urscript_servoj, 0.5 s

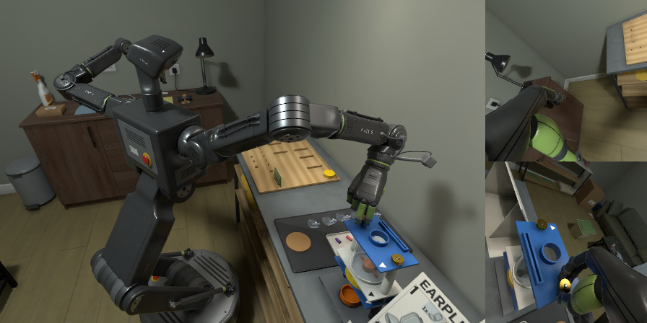R joints -3 124 -32 78 114 -101 145, 199 -661 273, 1 3 -100, -99 -11 -1, 15, tips 15 32 124, 24 61 124, 6 64 125, -10 43 56, -22 42 51. L joints 62 115 -35 112 109 -75 7, 312 482 386, 0 0 -100, -100 0 0, 96, tips 15 12 123, 21 -106 124, 4 -106 125, -13 -107 122, -28 -104 102. Torso joints 394. Base. Camera -415 -793 815, 61 57 -55, 67 -74 -3
servoj([-0.0466, 2.1623, -0.5568, 1.3563, 1.9878, -1.7541, 2.5334]) # right
rq_move(215) # right
set_thumb([0.015, 0.032, 0.124]) # right
set_index([0.024, 0.061, 0.124]) # right
set_middle([0.006, 0.064, 0.125]) # right
set_ring([-0.010, 0.043, 0.056]) # right
set_little([-0.022, 0.042, 0.051]) # right
servoj([1.0796, 2.0049, -0.6091, 1.9489, 1.8958, -1.3096, 0.1157]) # left
rq_move(0) # left
set_thumb([0.015, 0.012, 0.123]) # left
set_index([0.021, -0.106, 0.124]) # left
set_middle([0.004, -0.106, 0.125]) # left
set_ring([-0.013, -0.107, 0.122]) # left
set_little([-0.028, -0.104, 0.102]) # left
set_torso([0.394])
set_base([0.000, 0.000, 0.0000])

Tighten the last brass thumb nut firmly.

servoj([-0.0680, 2.1621, -0.5519, 1.3327, 2.0205, -1.7644, 2.5619]) # right
rq_move(255) # right
set_thumb([0.020, 0.067, 0.107]) # right
set_index([0.021, 0.043, 0.117]) # right
set_middle([0.005, 0.044, 0.116]) # right
set_ring([-0.010, 0.042, 0.056]) # right
set_little([-0.021, 0.042, 0.051]) # right
set_base([0.000, 0.000, -0.0001])
